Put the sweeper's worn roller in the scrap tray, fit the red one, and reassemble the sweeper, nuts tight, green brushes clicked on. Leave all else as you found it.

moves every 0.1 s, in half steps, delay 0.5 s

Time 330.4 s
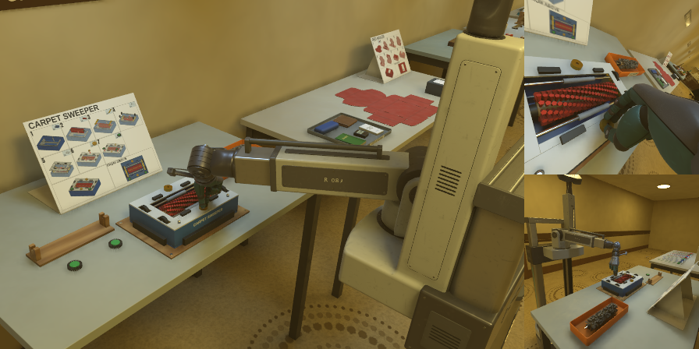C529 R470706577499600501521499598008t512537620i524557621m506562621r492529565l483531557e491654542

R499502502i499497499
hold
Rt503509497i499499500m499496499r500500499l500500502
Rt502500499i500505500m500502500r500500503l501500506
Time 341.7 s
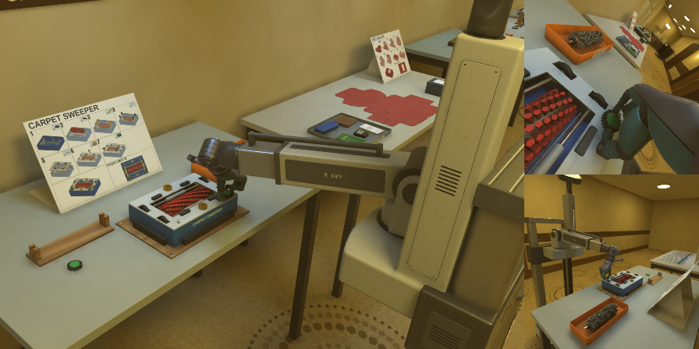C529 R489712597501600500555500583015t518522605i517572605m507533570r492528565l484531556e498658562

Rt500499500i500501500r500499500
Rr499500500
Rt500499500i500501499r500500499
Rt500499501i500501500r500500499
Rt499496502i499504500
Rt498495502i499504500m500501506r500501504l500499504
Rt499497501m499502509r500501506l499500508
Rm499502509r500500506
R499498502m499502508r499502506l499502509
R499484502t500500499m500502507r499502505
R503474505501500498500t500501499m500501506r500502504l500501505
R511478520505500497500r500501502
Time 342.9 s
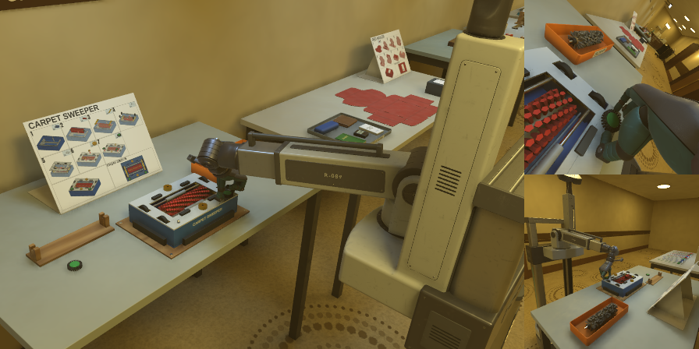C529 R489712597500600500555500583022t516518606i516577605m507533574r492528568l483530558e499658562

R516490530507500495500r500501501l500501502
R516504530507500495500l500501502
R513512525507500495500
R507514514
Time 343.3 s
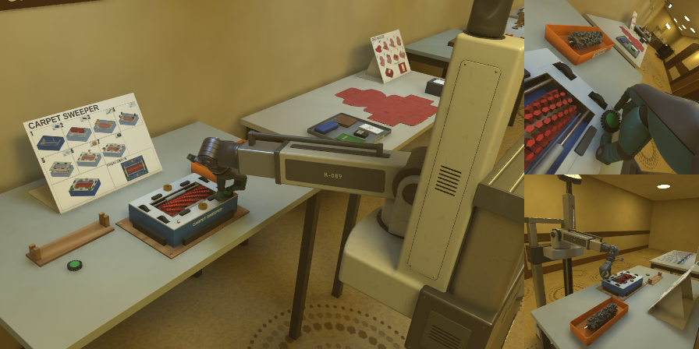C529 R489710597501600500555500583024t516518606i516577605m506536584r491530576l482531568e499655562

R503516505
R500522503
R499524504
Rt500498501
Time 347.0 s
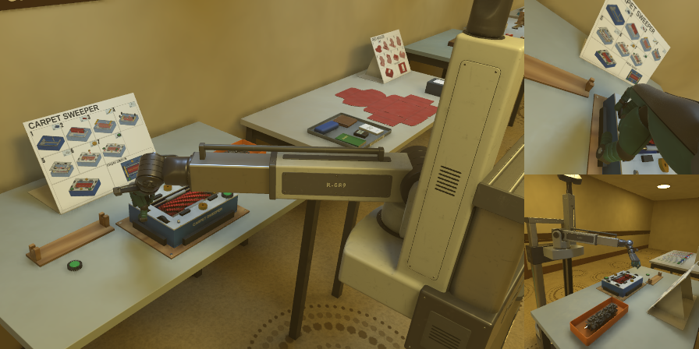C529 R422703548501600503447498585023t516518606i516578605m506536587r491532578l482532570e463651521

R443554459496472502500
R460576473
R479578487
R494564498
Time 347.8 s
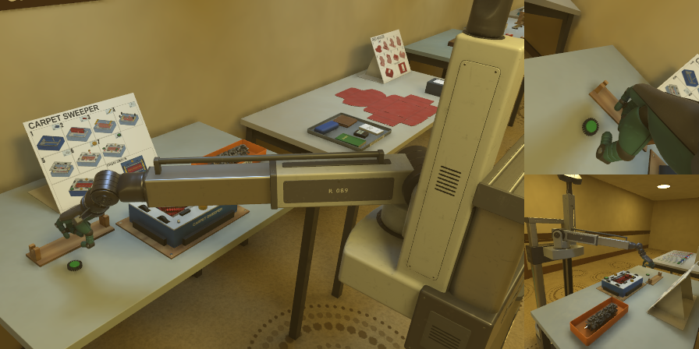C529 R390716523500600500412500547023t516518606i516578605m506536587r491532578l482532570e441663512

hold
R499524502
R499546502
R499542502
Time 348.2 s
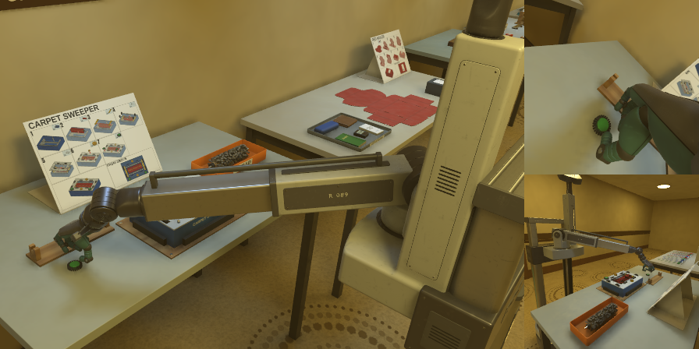C529 R390722523500600500412500547023t516518606i516578605m506536587r491532578l482532570e442667512

R502526501501500498500
R502510501
hold
hold
Rt500503498i500497500
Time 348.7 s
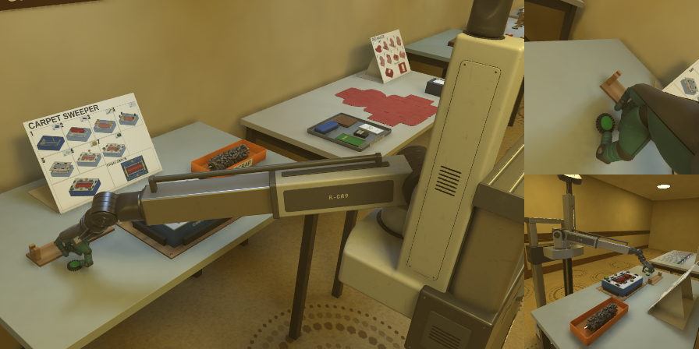C529 R390728523500600500412500547023t516518606i516578605m506536587r491532578l482532570e441674512

Rt501504498i501493500
Rt501504498i501495500
Rt501505499i501495500
Rt500502500i500498499
Rt500505499i501494498m500499497r500499496l501500498
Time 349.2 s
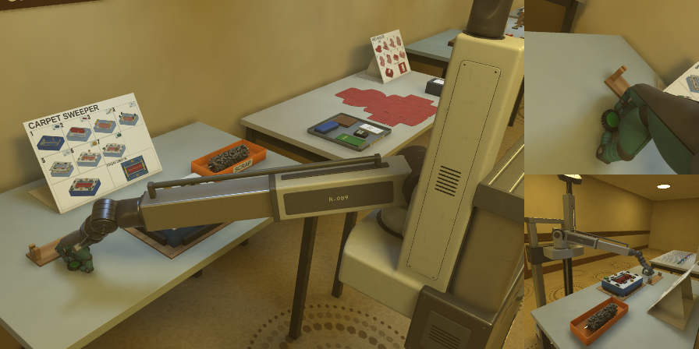C529 R390731523500600500412500547023t516519606i516577605m506536587r491532578l482532570e441675512

Rt500509498i501491496m500498496l502499496
Rm500498496r500499496
R499494502t500510497i501490497m500498496r500499496l502499496
R499486502t501510497m500498496r500499496l501499496
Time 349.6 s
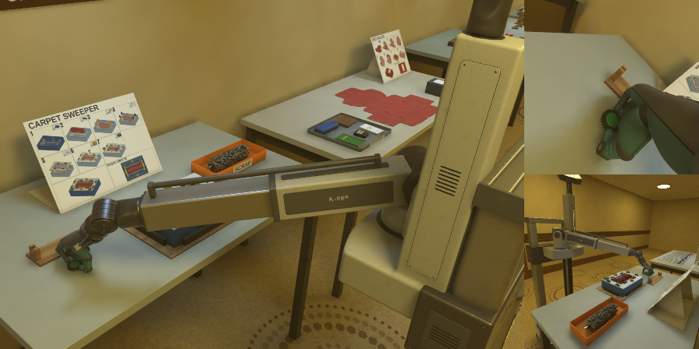C529 R390730523500600500412500547016t517523604i517573606m506536587r491532578l482532570e441675512

R500474503m500499496r500499496l501499496
R502460501m500499496r500499496l501499496
R502462501m500499496r500499496l501500497
R502480501m500499496r500499496
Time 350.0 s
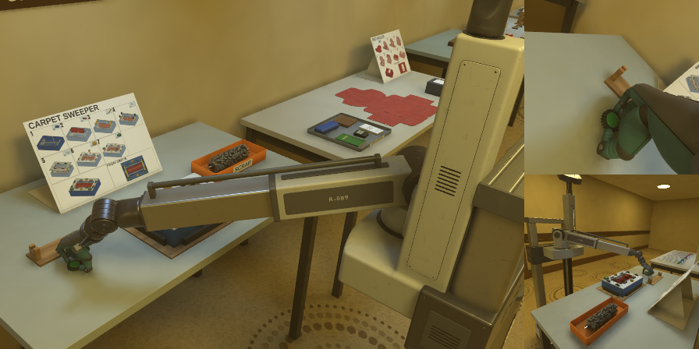C529 R390730523500600500412500547014t517523605i517572605m507534582r492530574l483531566e441674512

Rm500499496r500499496l500501498
hold
Rm500500497r500500496l500501498
R500484503
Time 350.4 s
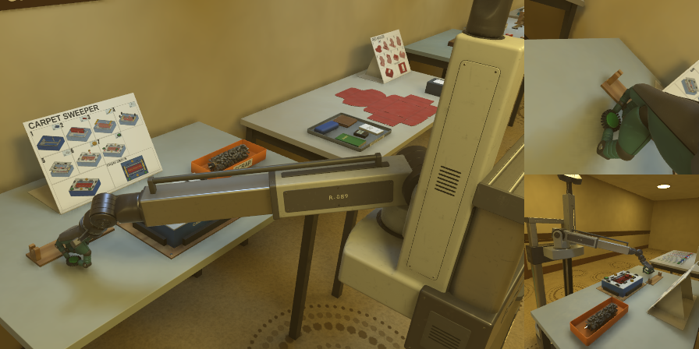C529 R390724522500600500412500548014t517523605i517572605m507532577r492529570l484530561e441668512

R502454504
R513430509m500501498r500501497
R532418518
R552428529500484500500
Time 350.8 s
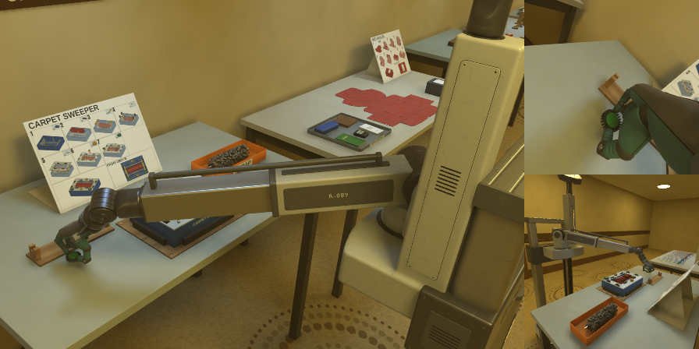C529 R390723522500600500412500547013t517523605i517572605m507531573r492528566l483531557e441668512

R564454537500456500500
R580480545500436500500
R596494554500432500500
R609500560498434499500
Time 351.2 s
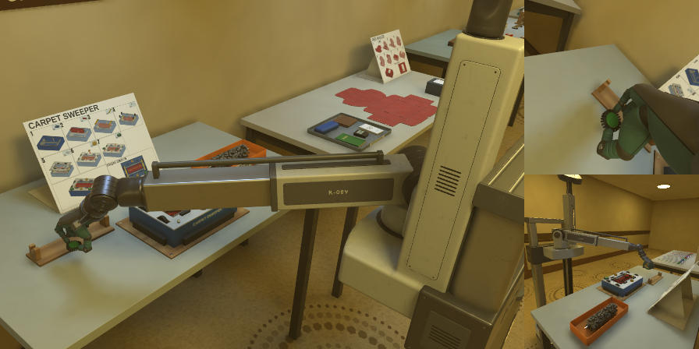C529 R393710524500600500412500547013t517523605i517572605m507532570r492529564l483531556e445657513

R612502563498434499500
R612500563497434500500
R615500563498432499500
R613502562498432499500
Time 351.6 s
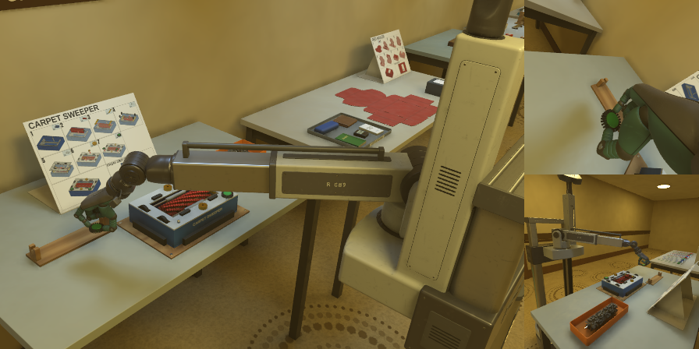C529 R410703533500600501400500509014t517523605i517572605m507532570r492529564l483531556e463651530

R609502560498432499500
R590512552500444497500
R559528536498466496500
R530532518498484496500
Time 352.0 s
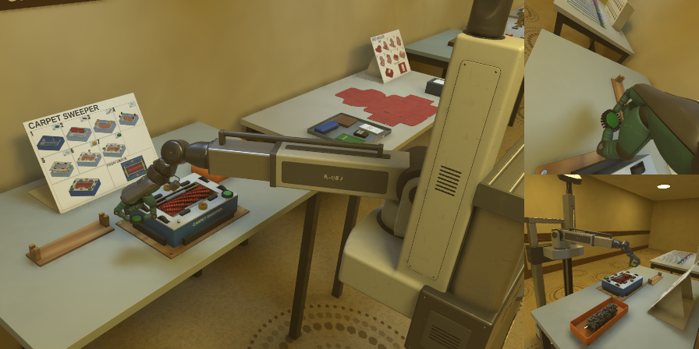C529 R438703547499600501411500455014t517523605i517572605m507532570r492529564l483531556e483651552

R511522509
R502510504
hold
hold
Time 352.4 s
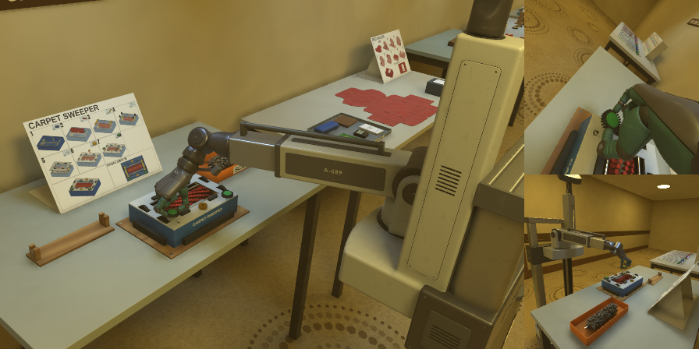C529 R453706556499600500430499429014t517523605i517572605m507532570r492529564l483531556e493653567

hold
R502500501
hold
R502502501
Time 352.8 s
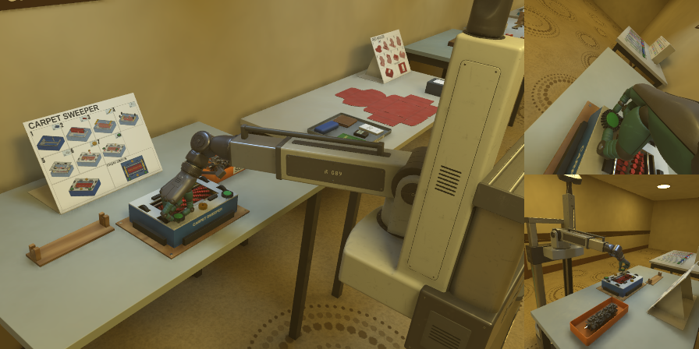C529 R454709557500600500431500427014t517523605i517572605m507532570r492529564l483531556e493656568

R502506501
R502508501
R500510503
R500510503
R500510503
hold
R502502501
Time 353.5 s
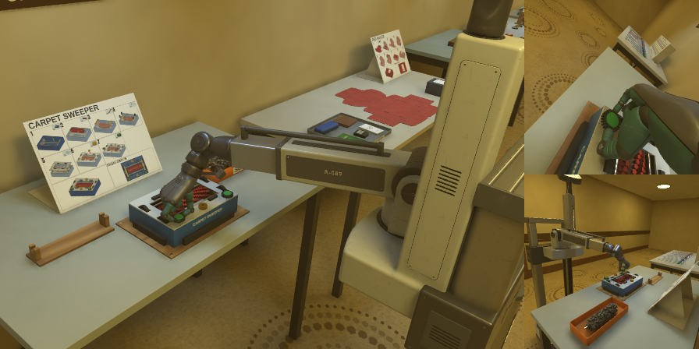C529 R455710556500600500431500427014t517523605i517572605m507532570r492529564l483531556e493656568

hold
hold
R500500503
hold
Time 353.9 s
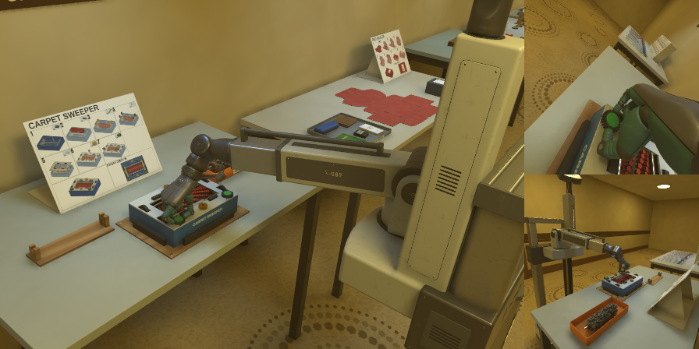C529 R455712557500600500431500427014t517523604i517572605m507532570r492529564l483531556e493658568

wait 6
Rt500507498i501493497r500500499
Rt500502499i500498499r500500499
Rt500499500i500501500r499500500
Rr499500500
Rt500499501i500501500r500500499
Rt500499501r500500499
Rt500497502i500503500
Rt499495502i499504500
Rt499497501m500500502r500500501l500500502
Rt500499500m500501508r500501505l500500507
R500496503m500502509l500500507
R500484500m500502509r499501505
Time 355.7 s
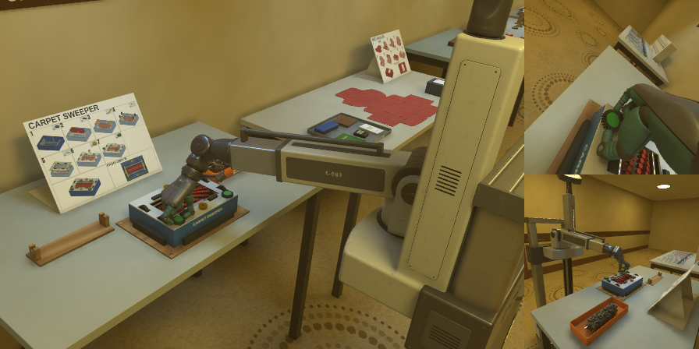C529 R455712557500600500431500427017t517521606i517575605m507532570r492529564l483531556e493658568

R497474497m500502508r499502505l500501507
R489478488497500503500m500502506r499501503
R481490479493500508500m500502505r500501503l500501505
R480502477492500506500r500500502l500501504
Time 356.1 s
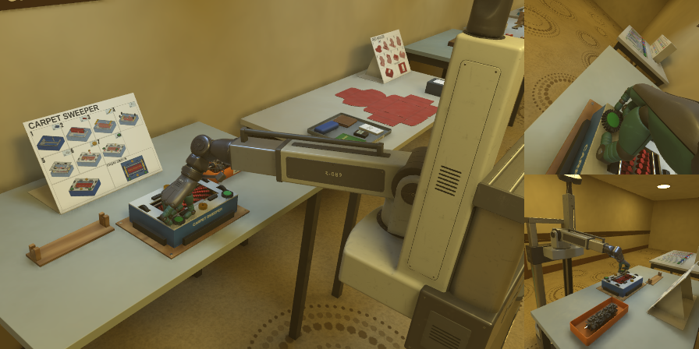C529 R455712557500600500431500427022t516518607i516578605m507533577r492530569l483531561e493658568

R483510480493500505500r500500502
R491514489r500500502
R498514499
R500520503
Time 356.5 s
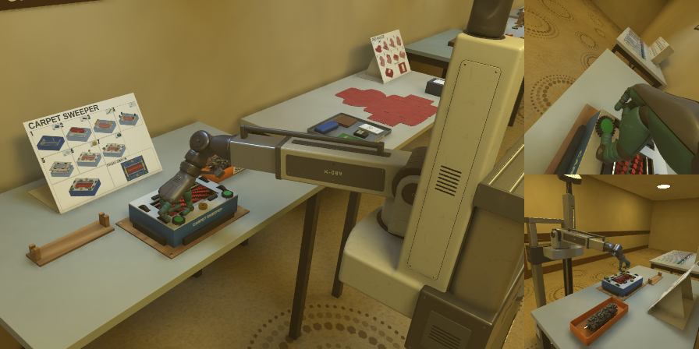C529 R452707554498600498431497427024t516518607i516578605m507536585r491531575l482532567e492655566

R499524502
hold
hold
R497518500t502498501
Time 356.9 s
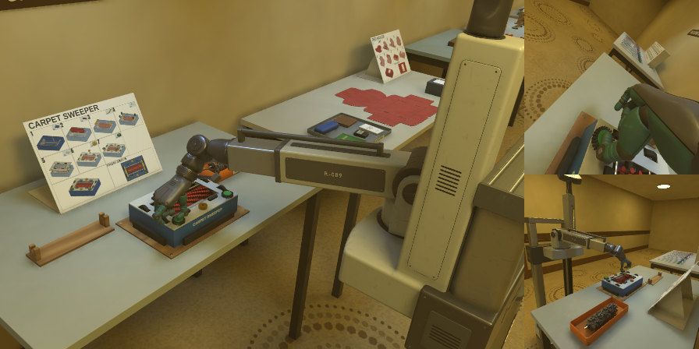C529 R450709551496600496431494428023t516519606i516578605m507536586r492532578l482532570e491657565

R497506500
R497492500t502497501
R499478502t502498501
R502470501
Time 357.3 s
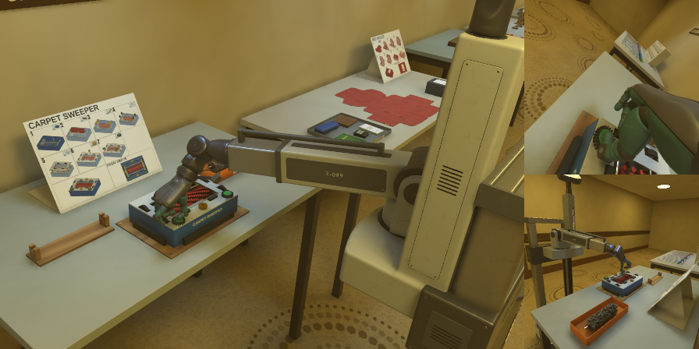C529 R451709551496600497431495428022t515520605i516578605m507536586r492532578l482532570e491657565

R503478503t499501500
R502492504499500502500
hold
hold
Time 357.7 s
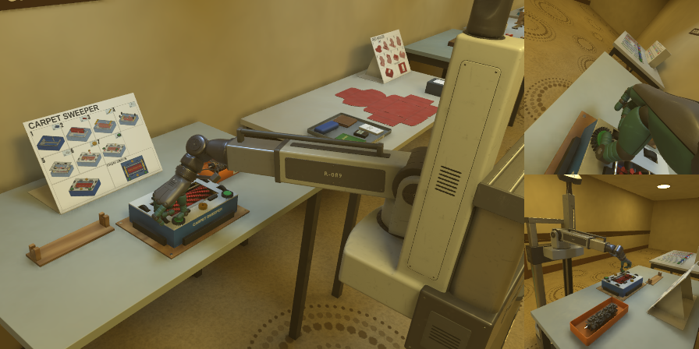C529 R450707550496600496431494427025t517517606i516578605m507536586r492532578l482532570e491655565

R498472499t500498500i500502501
R497446495500502500500t499494504i499505506
R494440482500512500500t499491509i499508511
R489444470498526499500t499490512i499509514
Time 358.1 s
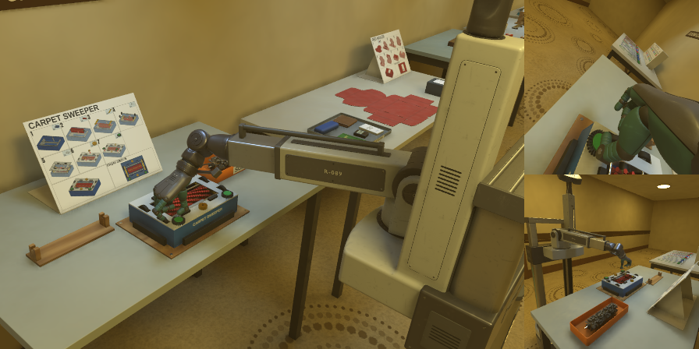C529 R450705551495600495431493428024t516518606i516578605m507536586r492532578l482532570e491654565

R489460461500544497500t500490511i500507510
R487474457500560497500t502492506i501505504
R482480450500568497500t502494503i500505501
R480482443500570497500i500504500
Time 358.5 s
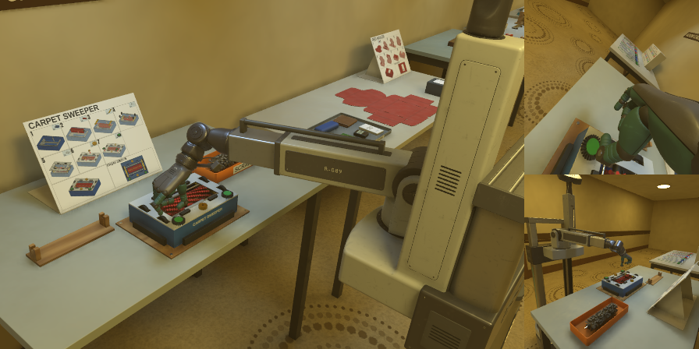C529 R449694548495600496427493432035t515511613i515585614m507536586r492532578l482532570e492646562

R480484438500570497500
R479484439501570498500t498499500
R477482438503570497500t498500500
R479482439501568496500
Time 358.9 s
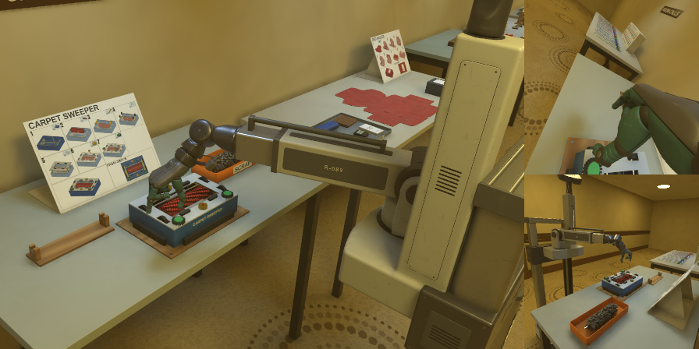C529 R446689539497600497407496464047t517502622i515592621m507536586r492532578l482532570e496640546

R481486449500560497500
R486490461500548500500
R493494481500526500500
hold
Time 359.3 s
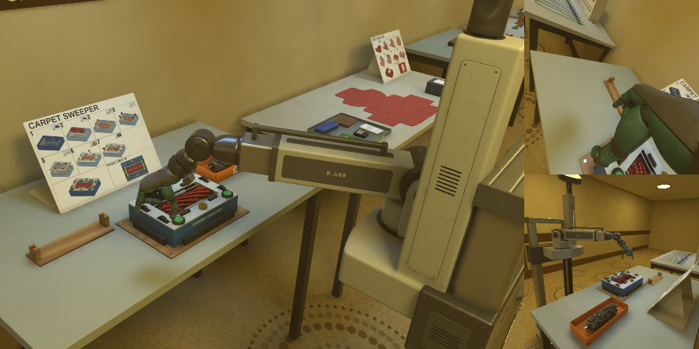C529 R442685525498600499401499515050t516500622i515595621m507536586r492532578l482532570e496636523

hold
R499500504500500500500
hold
R499500502
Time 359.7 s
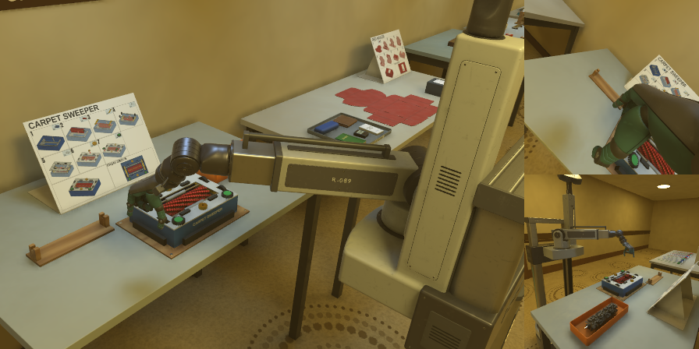C529 R439683516499600500412499547050t515500622i515595621m507536586r492532578l482532570e491634508

hold
hold
hold
hold
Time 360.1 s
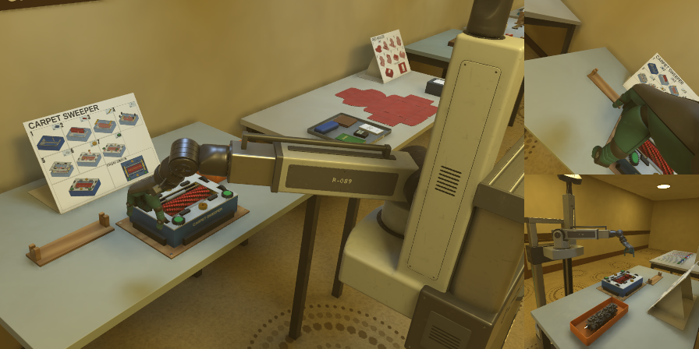C529 R439683516500600500412499548050t515500622i515595621m507536586r492532578l482532570e491634507

hold
hold
hold
hold
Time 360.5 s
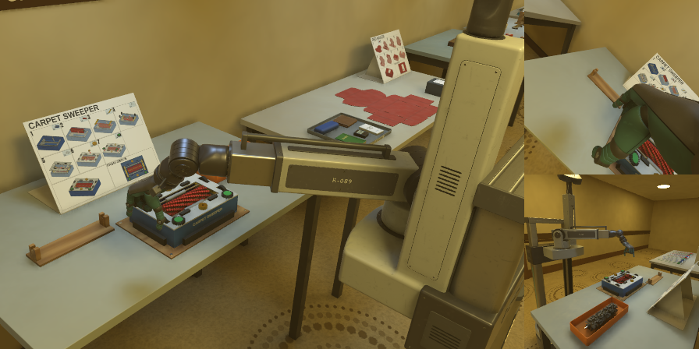C529 R439683516500600500412499548050t515500622i515595621m507536586r492532578l482532570e491634507

done
